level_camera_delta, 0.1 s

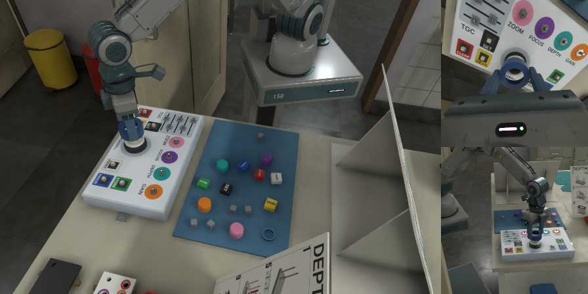R -213 547 575, 0 100 0, 34 0 -94, 58. Camera 645, 1 73 68, 100 -1 0

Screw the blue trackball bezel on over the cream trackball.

R501509499500500500490
